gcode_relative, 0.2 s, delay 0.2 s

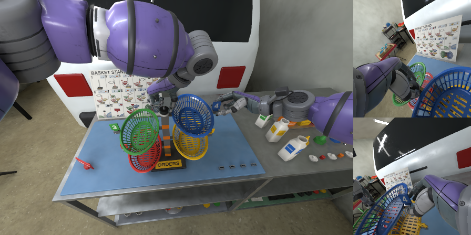R 498 -201 1067, 1 87 -50, 100 0 1, 24, tips 15 27 125, 24 66 125, 6 66 125, -10 40 66. L 495 -4 1092, 0 0 -100, -47 -88 0, 24, tips 16 -25 124, 23 -63 125, 6 -65 125, -10 -40 62. Base. Head -6 44. Camera 136 -9 1387, 72 -8 -69, -11 -99 0

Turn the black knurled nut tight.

T1 G91 G1 X0.0 Y0.0 Z0.0 A0.0 B0.0 C0.0 S23.5
T2 G91 G1 X-0.9 Y0.2 Z0.0 A0.0 B0.0 C-21.8 S8.8
T2 M100 (thumb) -0.2 -3.7 -1.9
T2 M100 (index) -0.1 1.0 -0.4
T2 M100 (middle) 0.1 1.6 -1.2
T2 M100 (ring) 0.0 -1.0 -1.4
